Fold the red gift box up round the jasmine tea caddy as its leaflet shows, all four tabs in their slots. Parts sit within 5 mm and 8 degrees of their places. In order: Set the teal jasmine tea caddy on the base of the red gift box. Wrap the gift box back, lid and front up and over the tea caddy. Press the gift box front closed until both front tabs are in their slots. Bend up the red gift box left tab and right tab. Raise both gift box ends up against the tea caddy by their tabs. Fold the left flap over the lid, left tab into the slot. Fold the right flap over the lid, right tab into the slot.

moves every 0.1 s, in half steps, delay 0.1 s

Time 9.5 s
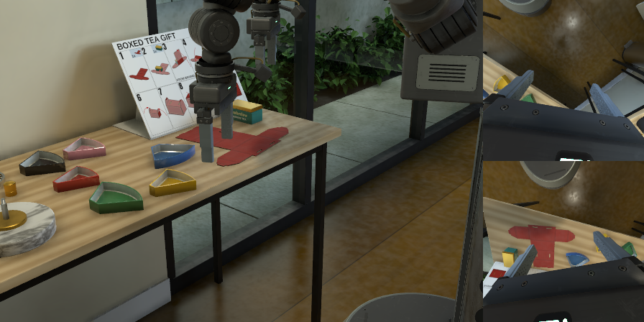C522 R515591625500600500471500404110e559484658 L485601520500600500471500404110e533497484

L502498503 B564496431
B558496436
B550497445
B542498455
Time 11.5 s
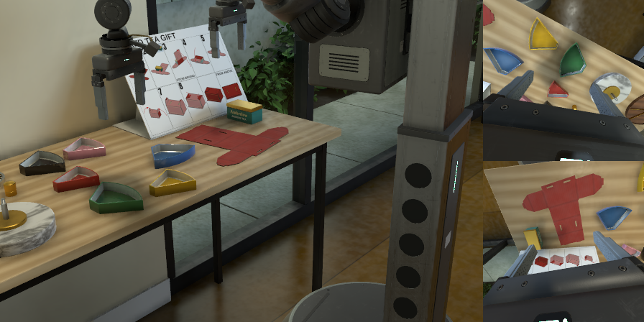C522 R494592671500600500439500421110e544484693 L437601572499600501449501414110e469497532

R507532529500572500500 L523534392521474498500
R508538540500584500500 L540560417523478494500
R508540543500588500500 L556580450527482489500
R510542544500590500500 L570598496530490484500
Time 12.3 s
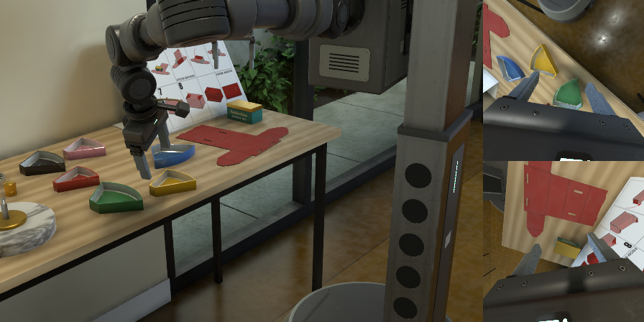C522 R498606686500600500402500519090e541499713 L457625563511592538465540415090e485534491

R506526527502556499500e501520519 L566492615523526491500e482692527
R504520519503546501500 L555490605518528495500
R504520519501546502500 L555492603518528495500
R506524527500554500500 L567492624518538498500
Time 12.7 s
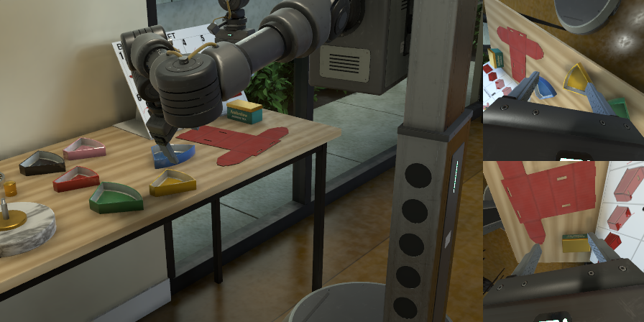C522 R499612691500600500416500555090e541504719 L470624585524584549454554430090e481567495

R508530536500566500500 L588494651520552501500e427586632
R509536538500578500500 L601496666520566508500e409550658
R509540542500584500500 L605500654518574516500e406508675
R509542542500586500500 L602506629512580525500e413484685
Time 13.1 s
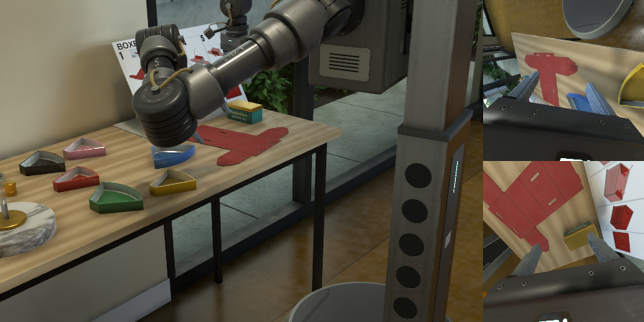C522 R500619698500600500457500590090e542512727 L490623618542578546428559464090e463584528

R509540542500588500500 L592512600506584534500e425456692
R509538542501590502500 L569518569501582540500e441430680
R511540541500588500500 L540522541495576547500e458408666
R511538541500586500500 L510524518492572552500e474390653
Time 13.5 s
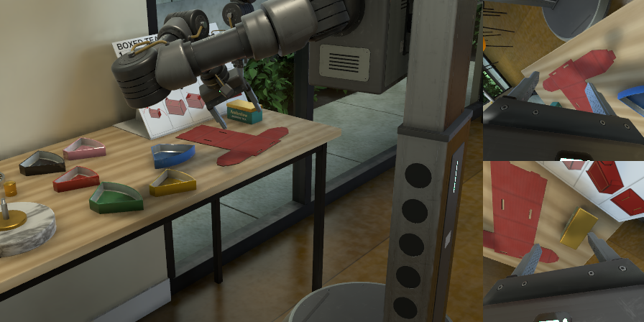C522 R502627707500600500516500599090e544521734 L504627633539589524408537512090e450572564

R509536538500582500500 L483526500488566554500e488378636
R507530532501570502500 L460522491486558553500e503376621
R507524524501554502500 L443516483483550553500e514378609
R503516515500534500500 L448508484488536542500e519404581
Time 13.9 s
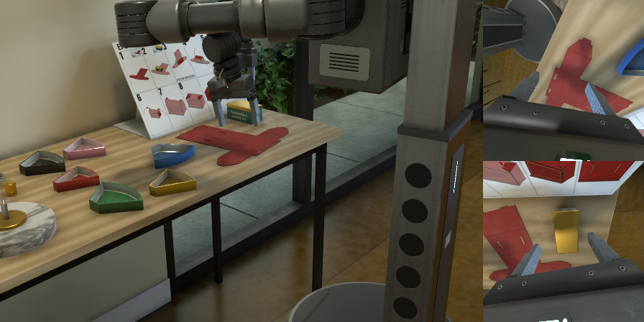C522 R503633713500600500557500582090e546527739 L499631633514599506411510545090e449555583

R502508506500516500500 L469502490492518524500e514452546
Le507488517
hold
R500498500
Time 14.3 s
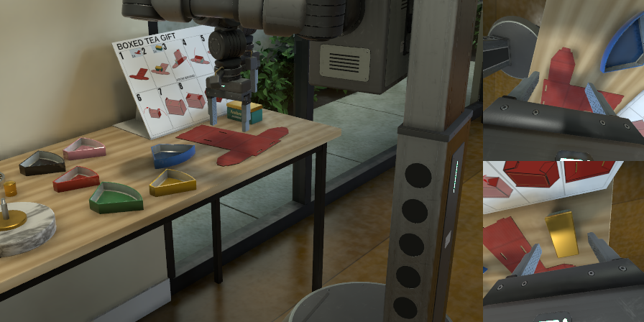C522 R504634714500600500566500575090e547529740 L494632631500600500417500555090e451543594

R501498502500500500500
hold
R502512499500500500490 L501514502500500500494e502502506
R504536495 L505540504e506504520
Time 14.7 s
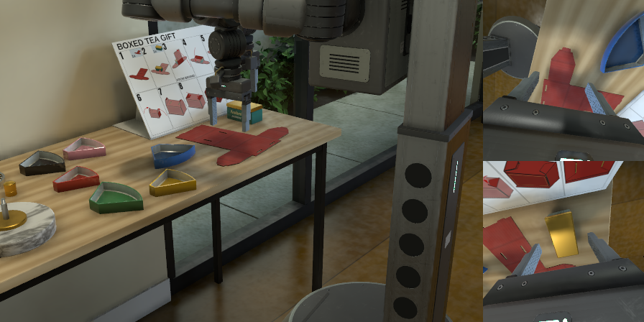C522 R504634714500600500566500575090e547529740 L494632631500600500416500555090e451542594

R504556495 L507566507e511516531
R501562497500502500500e493532500 L507582507e509536528
R500558500e487546495 L504578507
R499548498e495552503 L503564501
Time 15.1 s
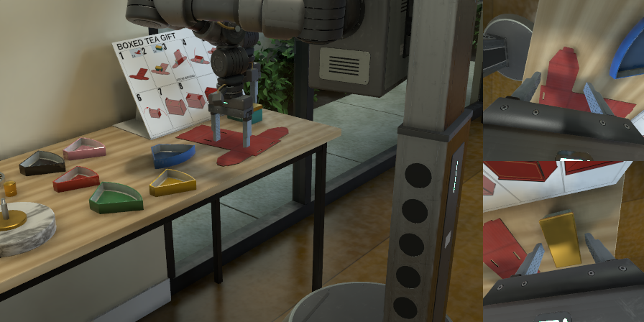C522 R504644714500600500567500574080e545536740 L495645633500600499416500555084e453546599

R501538497e501548509 L502546499
R500520500e501530502 L502522499
hold
hold
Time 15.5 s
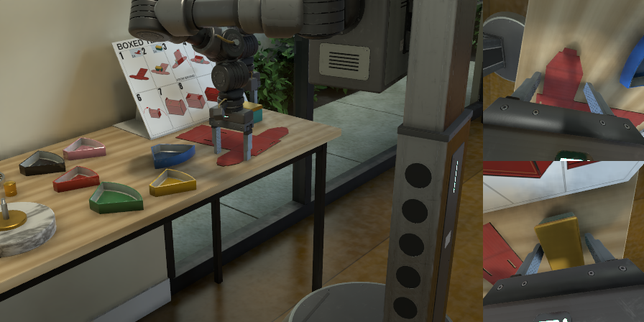C522 R504651714500600500567500574080e545543740 L495652633500600500416500555084e454553600

hold
hold
hold
L500502500
L500506500
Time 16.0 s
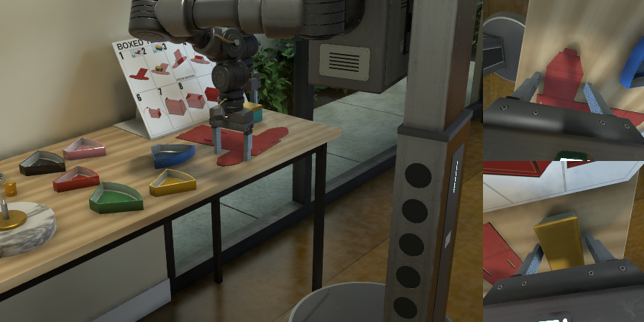C522 R504651714500600500567500574080e545544741 L495652633500600500416500555084e454554600

L500510500
L500510500
L500510500
L500508500
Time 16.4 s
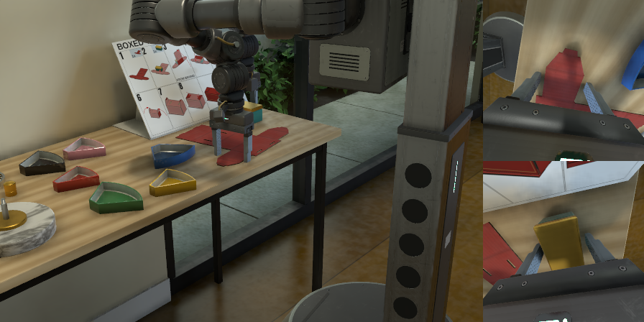C522 R504651714500600500567500574080e545544741 L495654633500600500416500555084e454555600

L500500500
hold
hold
hold
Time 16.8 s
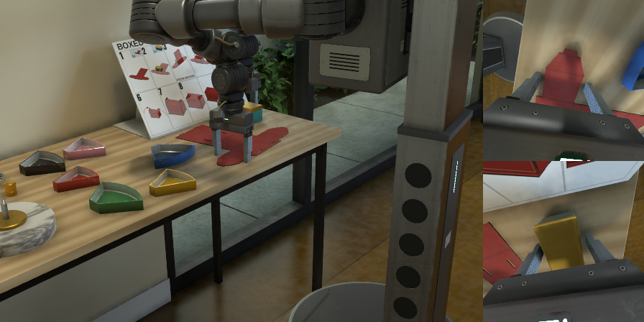C522 R504651714500600500567500574080e545544741 L495654633500600500417500555084e454555600

hold
hold
R500500500500500500466 L500500500500500500476
hold
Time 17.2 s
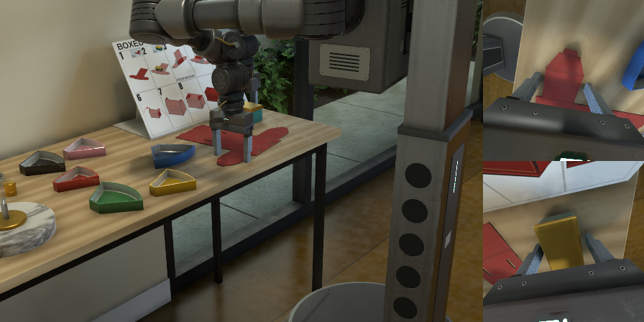C522 R504651714500600500567500574080e545544741 L495654633500600500417500555084e454555600

hold
hold
hold
hold
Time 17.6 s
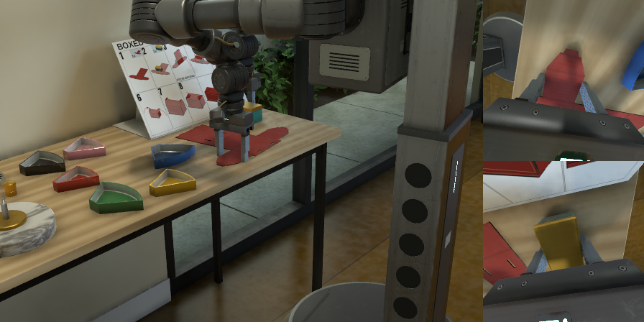C522 R504651714500600500567500574055e545544741 L495654633500600500417500555068e454555600

R500486500 L500498500500500500490
R500460500
R502438484500512500500 L507498496
R510436450500534500500 L517498489
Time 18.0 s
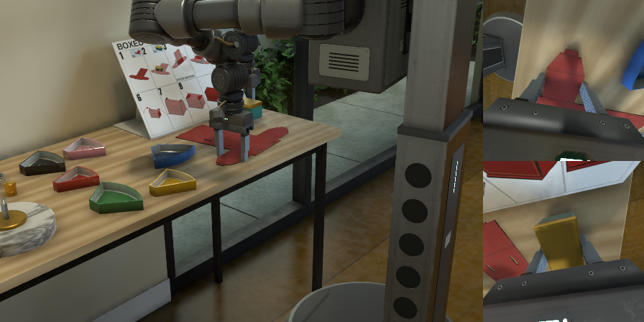C522 R504646714500600500567500574055e545542741 L495654633500600500417500555068e454555600

R514452413500556500500 L522500485
R517476387500574500500e462500458 L515506490
R518494374499586498500 L504508495
R520500370499590498500 L499506498
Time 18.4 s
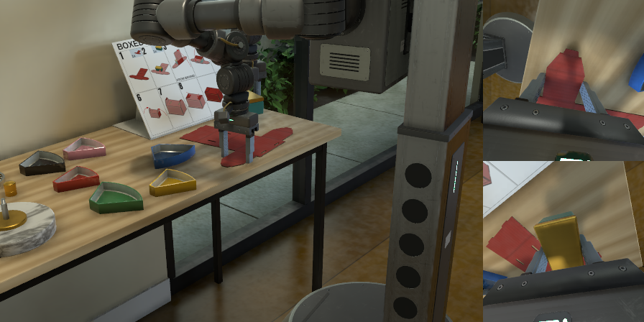C522 R507638696499600500591501542055e543537738 L498654631500600500417500555068e454556601

R520500370499590498500
R519500371500588500500
R519504371500588500500e445526412
R518508377500584500500e447504401
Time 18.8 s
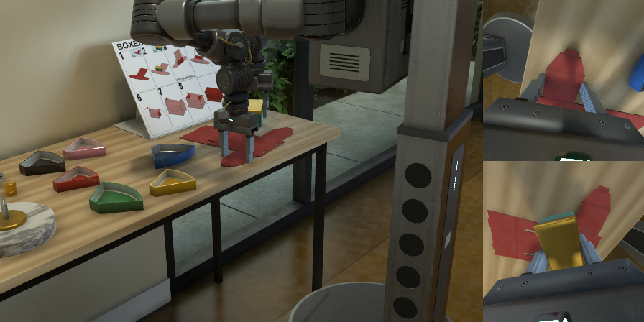C522 R511638671499600500598501482055e532543724 L498654631500600500417500555068e454556601

R516520399499570498500e458504410
R508536441499542498500
R503540476
R501526497498504501500
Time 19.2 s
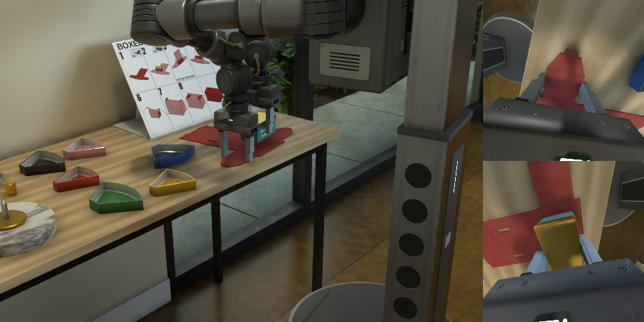C522 R514644654500600501584500446055e524546707 L498654631500600500416500555068e454556601

hold
hold
hold
R499510503
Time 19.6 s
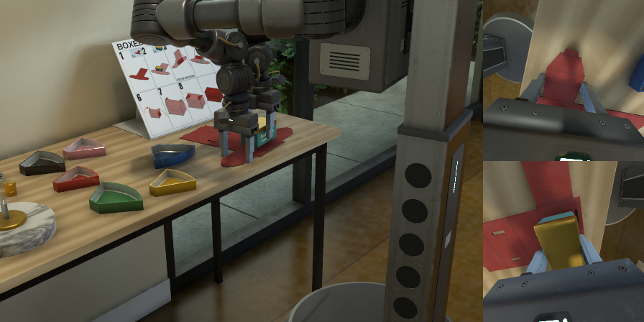C522 R514646654500600500583500445055e524549707 L498654631500600500416500555068e454556601

R498520504
R499522503
R499516503500502500500
R500508500
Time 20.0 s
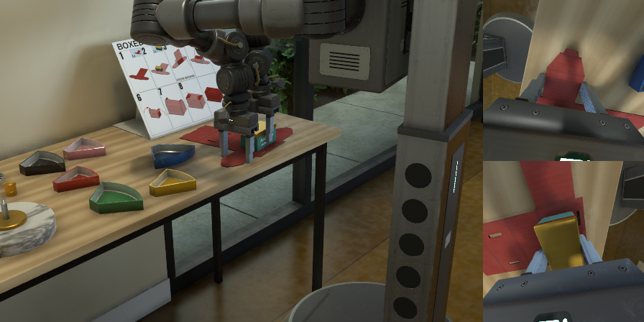C522 R514649654500600500584500445055e524551707 L498654631500600500416500555068e454556601

R500504500
hold
hold
R500500500
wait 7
R500500500500500500519
R500502500
hold
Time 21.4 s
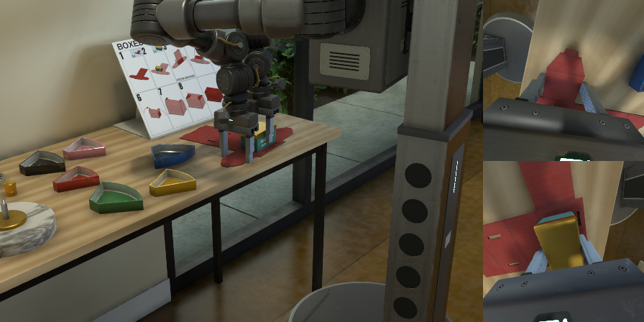C522 R514649654500600500583500444055e524552707 L498654631500600500416500555068e454556601

hold
hold
hold
R499498498
R500488500
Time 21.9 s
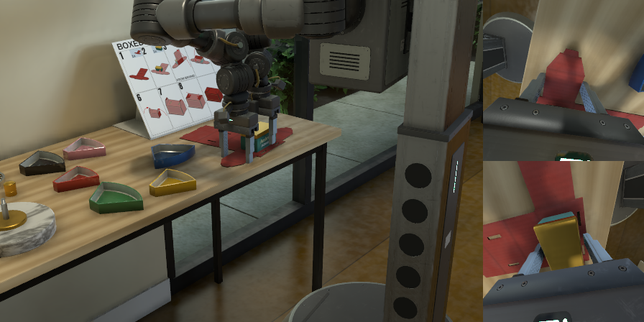C522 R514650654500600500583500444074e524552707 L498654631500600500416500555068e454556601

R500474500
R498450501
R498434501
R500438500
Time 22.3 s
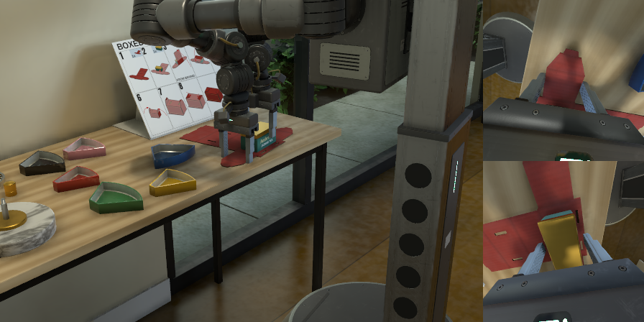C522 R514643654500600500583500444074e524548708 L498654631500600500416500555068e454556601

R500456500
hold
R499492498
R500500500
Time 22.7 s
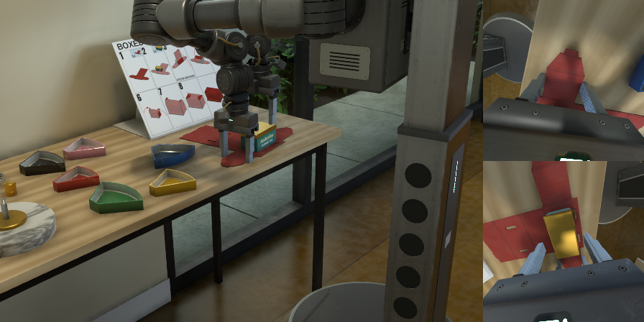C522 R514635654500600500583500444074e524541708 L498654631500600500416500555068e454556601

hold
R498500501500500500460
R485502510500500500460
R464504525500500500460
R437508543500500500460
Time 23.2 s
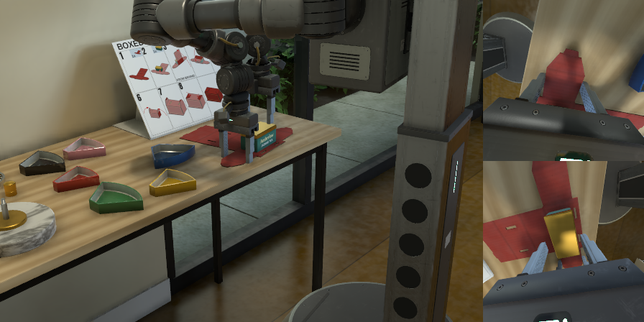C522 R513635655500600500583500444057e524541709 L498654631500600500416500555068e454556601

R418510553500500500460e507496517
R406512561500500500472e504496509
R403512564e500498500
R404512565
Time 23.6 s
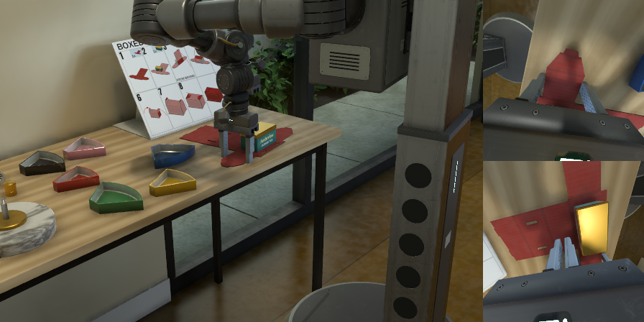C522 R498637664500600500583500444000e526541712 L498654631500600500416500555068e454556601

R404510565
R404510565
R403512564
R410520559
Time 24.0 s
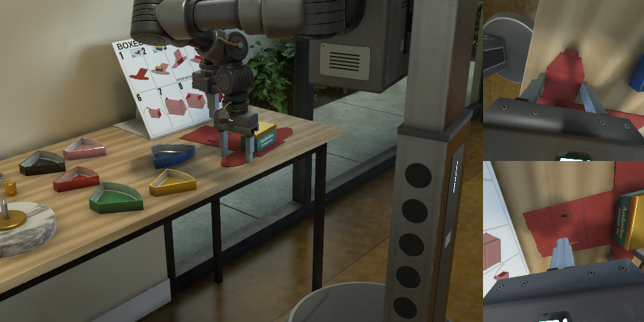C522 R480639677501600500583499444000e524543709 L498654631500600500416500555068e454556601

R418534553
R439548539
R466560521
R486558507
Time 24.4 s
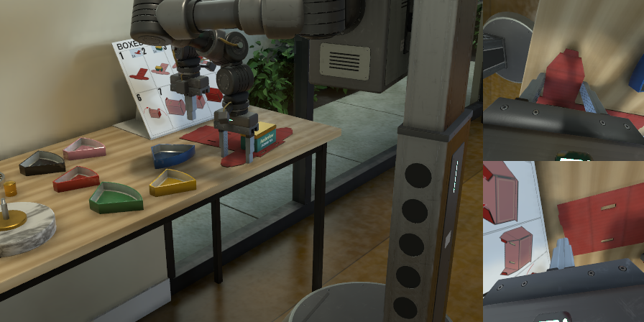C522 R464645688501600499583499444000e520551696 L498654631500600500416500555068e454556601

R496544501 L500506500
R499524498
R499510498
hold
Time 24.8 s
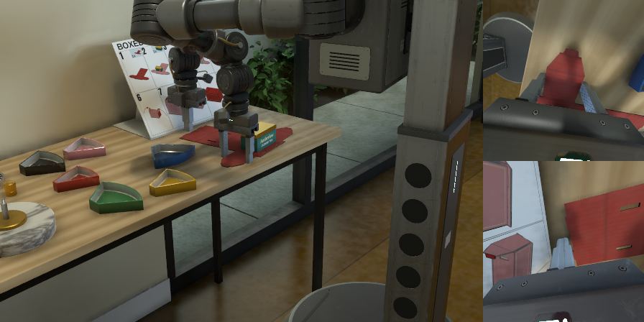C522 R462653689500600500583500445000e520560690 L498654631500600500416500555068e454556601

hold
R502502499
R505502497
R510502493
R512502492
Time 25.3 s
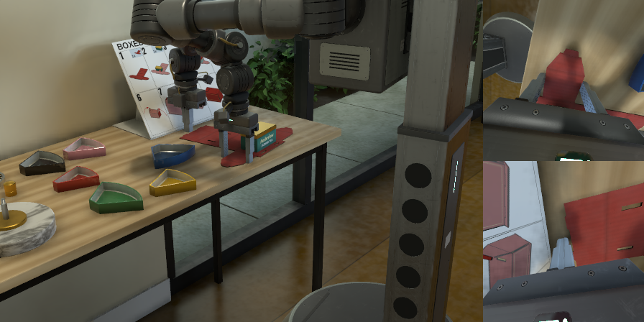C522 R462654688500600500583500444000e520560691 L498654631500600500416500555068e454556601

R510500493500500500500
R507494496501500502500
R505488494502500503500
R504478495504500507500
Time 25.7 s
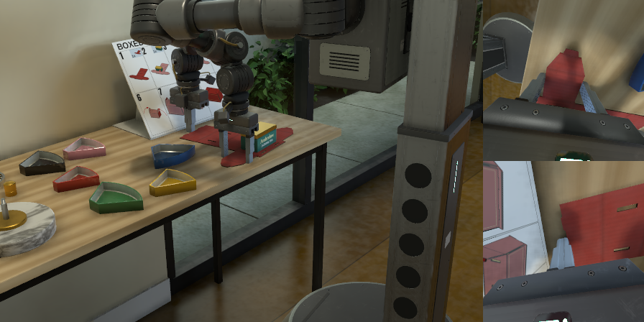C522 R464654688499600501583501444000e521558694 L498654631500600500417500555068e454556601

R504470495506500508500
R507456493509500513500
R509446492511500517500
R512440489511500519500
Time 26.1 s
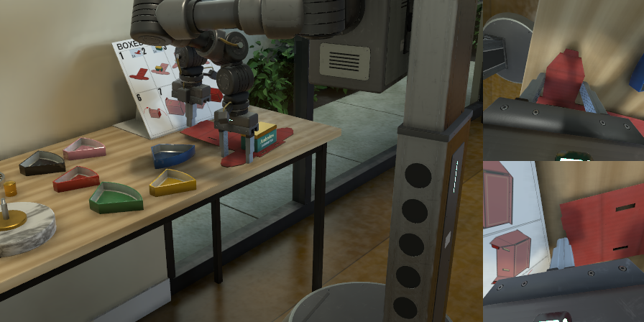C522 R464648688492600506583510444000e522552701 L498654631500600500417500556068e454556601

R514438485512498521500
R518440483511498519500
R522444483511500517500
R527450479510500515500
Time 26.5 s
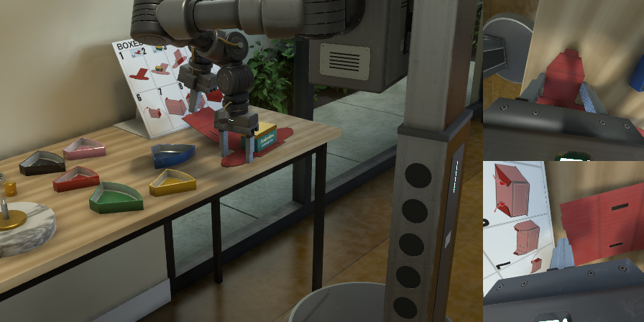C522 R466636686478596515580527447000e524542709 L498654631500600500417500555068e454556601

R530454477510500515500e506456501
R534460475507500514500e504456495
R535466474508500512500
R535470474506500508500
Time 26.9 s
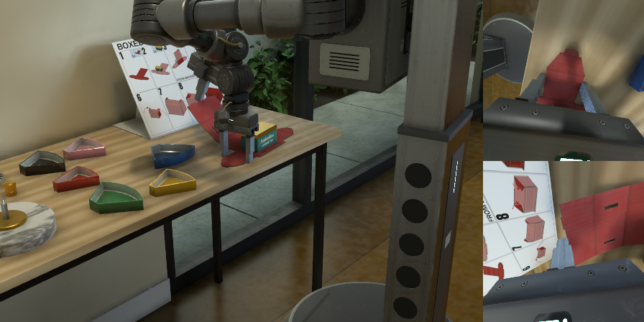C522 R472627682467592522576540449000e526533709 L498654631500600500417500556068e454556601

R529480478503498505500
R496512501493498490500
R461548524483500475500
R440576540478502467500
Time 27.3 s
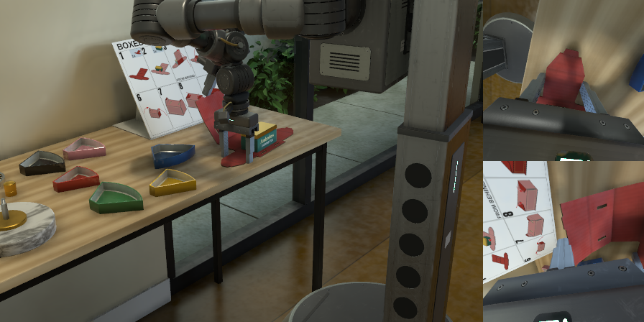C522 R476623679465590524575543450000e526530708 L498654631500600500417500555068e454556601

R442588539476500465500
R454586531478500467500
R467576522477500470500
R478564515481500476500
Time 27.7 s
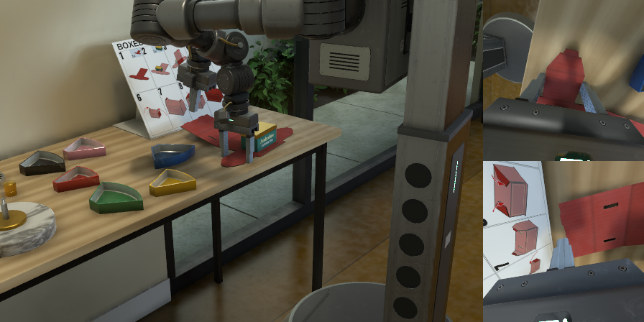C522 R465641687489599508582513445000e522548702 L498654631500600500417500555068e454556601

R488554508487500485500
R496534501494500492500
hold
hold
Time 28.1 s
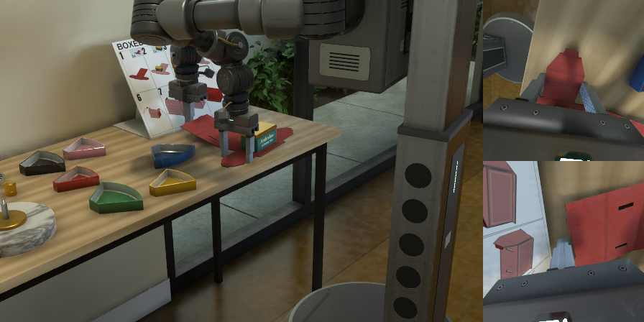C522 R463649688500600500583500444000e520556694 L498654631500600500417500555068e454556601

hold
R503506498
R507510496
R508508494
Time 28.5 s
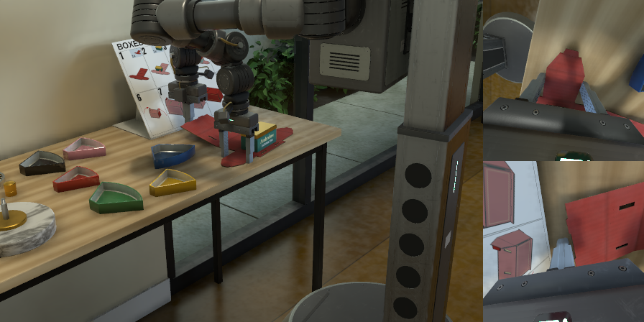C522 R463650688500600500583500444000e520557693 L498654631500600500417500555068e454556601

R508498494
R513474491
R520448487
R533428478
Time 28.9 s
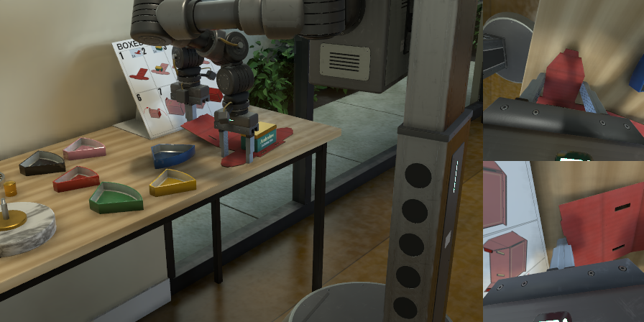C522 R465648686500600501583501444000e521552699 L498654631500600500417500555068e454556601

R545418470
R556416462
R565418453e520422540
R575428447e519420528
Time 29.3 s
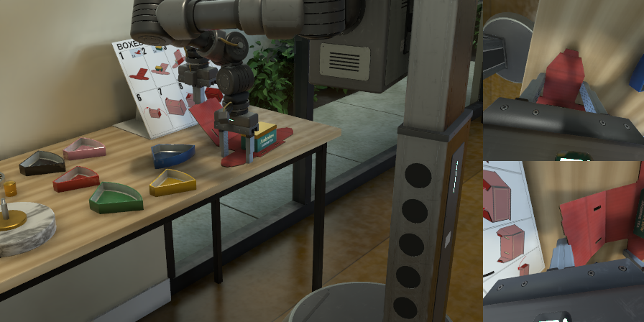C522 R473634681499600501583501444000e524543707 L498654631500600500417500555068e454556601

R582438442e518420516
R583454444e515444512
R576466448
R550482466
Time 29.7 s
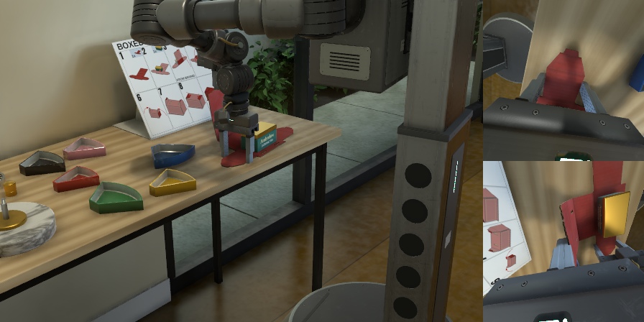C522 R490620670499600501583501444000e528527712 L498654631500600500417500555068e454556601

hold
hold
hold
hold
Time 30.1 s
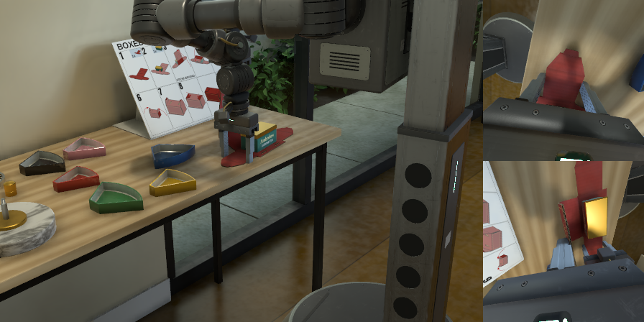C522 R495619667499600501583501444000e528526712 L498654631500600500417500555068e454556601

R512498492499500498540
R522494483500500500540
R532494476500500500540e502482496
R536496475500498500540e502474489
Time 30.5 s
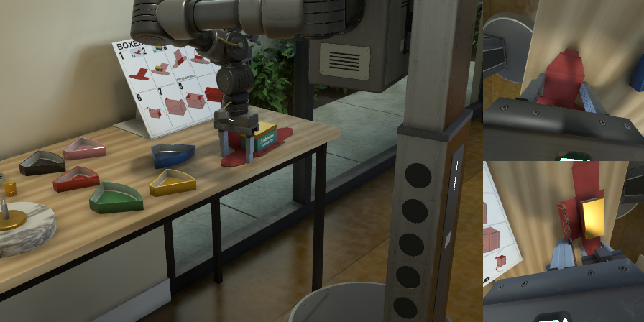C522 R496618666500600500583500444003e528526712 L498654631500600500417500555068e454556601

R540504473499500498540e499482488
R543512471499500498540
R543526471499500498540
R540536473500500500540
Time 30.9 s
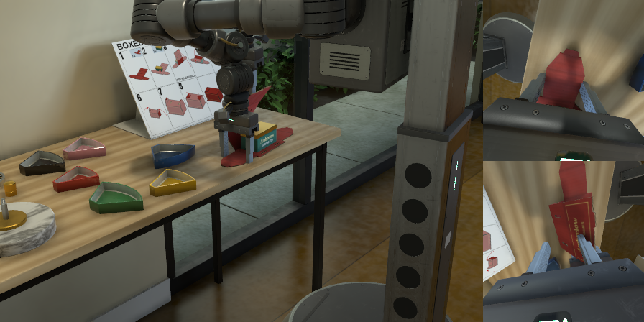C522 R504619660500600500583500444061e528523710 L498654631500600500417500555068e454556601

R533542478500500500535
R530548480
R522548485
R517544489
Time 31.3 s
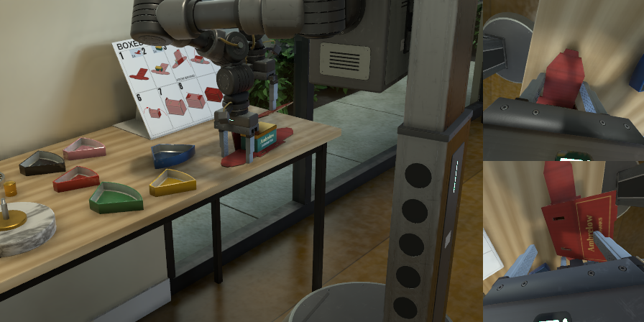C522 R512628655500600500583500444110e525532707 L498654631500600500417500555068e454556601

R512536492
R512530492
R510528493e495532496
R508532494
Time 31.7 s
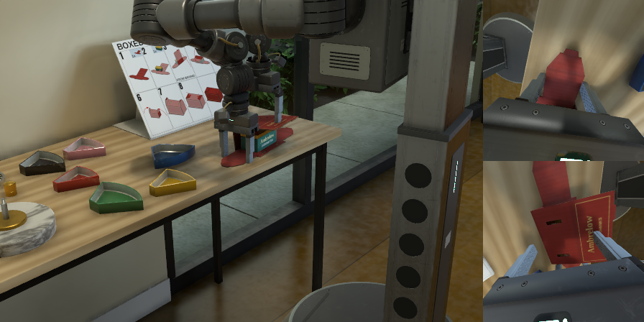C522 R514634654500600500583500444110e524536706 L498654631500600500417500555068e454556601

R505534497
R502536499
R500534500
R498532501
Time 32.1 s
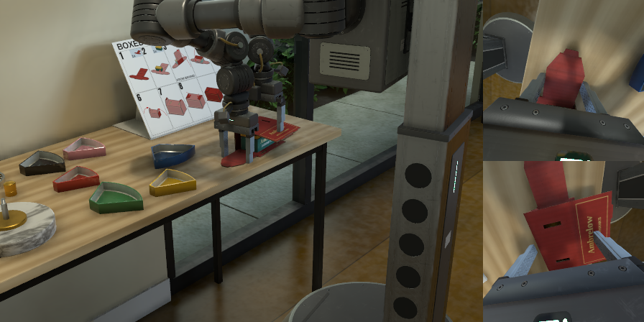C522 R515640653500600500583500444110e523542706 L498654631500600500417500555068e454556601

R498532501
R500534500
R503536498
R505532497
